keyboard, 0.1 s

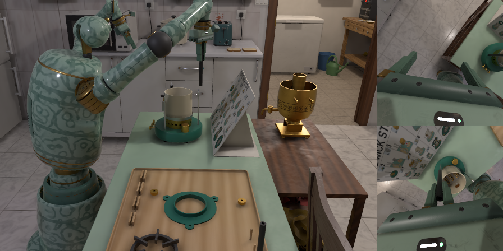R 55 335 1464, 0 100 0, -62 0 -78, 13. L -305 359 1873, 39 91 16, 38 0 -93, 110. Base. Camera 705, 0 41 91, 100 -1 0

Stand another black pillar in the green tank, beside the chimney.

R> a3 f2 w1 x13
